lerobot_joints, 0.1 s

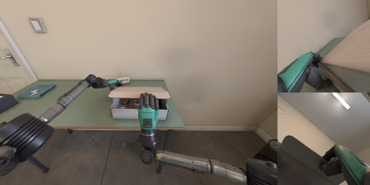R joints 58 30 -85 102 -93 -86 106, 540 -20 183, 98 -1 22, -22 3 98, 0, tips 15 37 124, 20 51 125, 4 50 125, -13 50 122, -28 54 110. L joints 80 20 -49 38 89 -45 -32, 780 141 53, 18 -34 -92, -83 45 -33, 56, tips 15 -12 124, 20 -84 125, 4 -81 126, -13 -82 121, -28 -84 109. Torso joints 179. Base. Head 0 22. Camera 186 0 442, 83 0 -56, 0 -100 0
{"right_j1.pos": 57.6, "right_j2.pos": 29.6, "right_j3.pos": -84.8, "right_j4.pos": 102.5, "right_j5.pos": -92.8, "right_j6.pos": -85.5, "right_j7.pos": 105.5, "right_grip.pos": 0, "right_thumb_x.pos": 14.7, "right_thumb_y.pos": 36.9, "right_thumb_z.pos": 124.1, "right_index_x.pos": 20.2, "right_index_y.pos": 51.2, "right_index_z.pos": 124.9, "right_middle_x.pos": 3.9, "right_middle_y.pos": 49.9, "right_middle_z.pos": 125.3, "right_ring_x.pos": -12.7, "right_ring_y.pos": 50.1, "right_ring_z.pos": 122.1, "right_little_x.pos": -28.5, "right_little_y.pos": 54.0, "right_little_z.pos": 110.2, "left_j1.pos": 79.7, "left_j2.pos": 20.0, "left_j3.pos": -49.1, "left_j4.pos": 38.2, "left_j5.pos": 88.8, "left_j6.pos": -44.7, "left_j7.pos": -31.7, "left_grip.pos": 58, "left_thumb_x.pos": 14.7, "left_thumb_y.pos": -12.3, "left_thumb_z.pos": 124.4, "left_index_x.pos": 20.3, "left_index_y.pos": -84.3, "left_index_z.pos": 125.5, "left_middle_x.pos": 4.1, "left_middle_y.pos": -81.5, "left_middle_z.pos": 125.6, "left_ring_x.pos": -12.6, "left_ring_y.pos": -82.0, "left_ring_z.pos": 121.4, "left_little_x.pos": -27.7, "left_little_y.pos": -84.2, "left_little_z.pos": 109.3, "t1.pos": 179.3, "forward.pos": 0.0, "left.pos": 0.0, "turn_left.pos": 0.0, "pan.pos": 0.1, "tilt.pos": 21.9}

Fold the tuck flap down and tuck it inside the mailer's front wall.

{"right_j1.pos": 57.4, "right_j2.pos": 27.5, "right_j3.pos": -85.5, "right_j4.pos": 96.9, "right_j5.pos": -96.9, "right_j6.pos": -88.6, "right_j7.pos": 109.7, "right_grip.pos": 0, "right_thumb_x.pos": 16.8, "right_thumb_y.pos": 58.1, "right_thumb_z.pos": 116.0, "right_index_x.pos": 20.6, "right_index_y.pos": 46.9, "right_index_z.pos": 122.9, "right_middle_x.pos": 4.6, "right_middle_y.pos": 43.0, "right_middle_z.pos": 121.5, "right_ring_x.pos": -11.3, "right_ring_y.pos": 41.3, "right_ring_z.pos": 117.7, "right_little_x.pos": -27.2, "right_little_y.pos": 48.5, "right_little_z.pos": 108.8, "left_j1.pos": 79.7, "left_j2.pos": 19.9, "left_j3.pos": -49.1, "left_j4.pos": 38.2, "left_j5.pos": 88.9, "left_j6.pos": -44.8, "left_j7.pos": -32.0, "left_grip.pos": 56, "left_thumb_x.pos": 15.0, "left_thumb_y.pos": -12.3, "left_thumb_z.pos": 124.3, "left_index_x.pos": 21.4, "left_index_y.pos": -80.3, "left_index_z.pos": 125.5, "left_middle_x.pos": 4.1, "left_middle_y.pos": -81.4, "left_middle_z.pos": 125.5, "left_ring_x.pos": -12.5, "left_ring_y.pos": -81.9, "left_ring_z.pos": 121.3, "left_little_x.pos": -27.2, "left_little_y.pos": -83.8, "left_little_z.pos": 109.3, "t1.pos": 179.2, "forward.pos": -0.1, "left.pos": 0.0, "turn_left.pos": 0.0, "pan.pos": -0.1, "tilt.pos": 22.0}
